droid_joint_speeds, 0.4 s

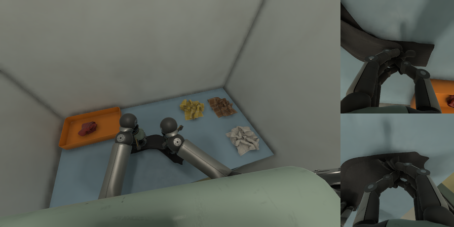R joints 7 10 -46 107 31 -113 153, 382 -61 858, -6 -6 -100, -73 -68 8, 1, tips 0 -6 143, 23 4 145, 0 12 147, -23 4 144. L joints 0 -2 -14 106 -3 -107 -64, 444 127 858, 0 -1 -100, -16 99 -1, 0, tips 0 5 143, 23 -3 144, 0 -12 147, -23 -3 145. Torso joints 849. Base. Head -9 54. Camera 125 -11 1565, 57 -9 -81, -15 -99 0

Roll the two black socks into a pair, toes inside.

[0.03, -0.06, -0.01, -0.16, -0.01, 0.01, 0.00, 1.00, 0.000, 0.000, 0.000, 0.000, 0.000, 0.000, 0.000, 0.000, 0.000, 0.000, 0.000, 0.000, -0.02, 0.01, 0.02, -0.07, 0.00, 0.10, 0.00, 1.00, 0.000, 0.000, 0.000, 0.000, 0.000, 0.000, 0.000, 0.000, 0.000, 0.000, 0.000, 0.000, -0.002, 0.000, 0.000, 0.000, 0.00, 0.00]
